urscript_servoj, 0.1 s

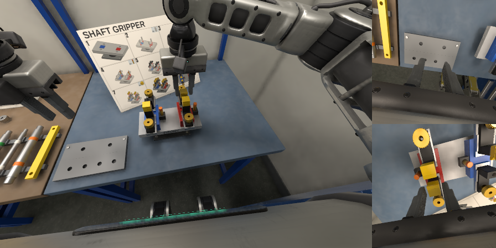R joints 91 19 -82 94 91 -99 71, 432 -32 160, 1 0 -100, -7 100 0, 32. L joints 101 72 -85 124 -79 100 -126, 344 284 187, 0 0 -100, 2 -100 0, 36. Torso joints 384. Base. Head -6 54. Camera 113 -7 426, 58 -6 -81, -10 -100 0
servoj([1.5892, 0.3365, -1.4244, 1.6409, 1.5938, -1.7202, 1.2337]) # right
rq_move(180) # right
servoj([1.7602, 1.2547, -1.4908, 2.1638, -1.3748, 1.7502, -2.1945]) # left
rq_move(172) # left
set_torso([0.384])
set_base([0.000, 0.000, 0.0000])
set_head([-0.0998, 0.9490])

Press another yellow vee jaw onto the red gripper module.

servoj([1.5924, 0.3389, -1.4234, 1.6489, 1.5896, -1.7192, 1.2386]) # right
set_base([0.000, 0.000, 0.0002])
set_head([-0.1002, 0.9462])
